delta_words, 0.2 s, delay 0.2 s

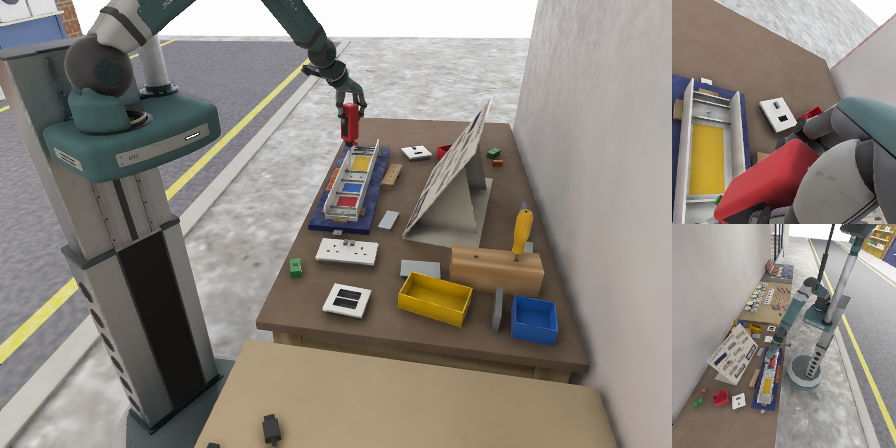R 28 467 1315, -2 100 -1, 76 2 66, 35, tips 14 20 124, 24 70 126, 6 71 126. Base. Camera 688, -2 54 84, 100 3 0

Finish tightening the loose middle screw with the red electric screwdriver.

R right 2 down 2 tipaway 1 cw 1 close 15t505541484i497479494m499479492 B500500500
